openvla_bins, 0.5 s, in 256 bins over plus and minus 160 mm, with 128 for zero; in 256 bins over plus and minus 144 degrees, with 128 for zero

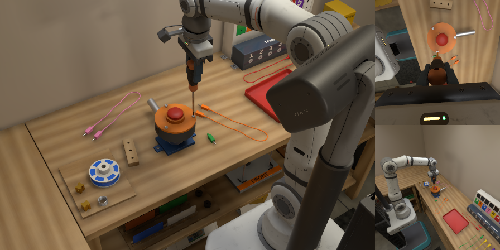R 17 -141 1260, -3 70 71, -45 -64 62, 31. Base. Camera 1920, 2 -71 -71

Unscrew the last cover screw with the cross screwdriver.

127 132 134 127 143 143 51 128 128 128
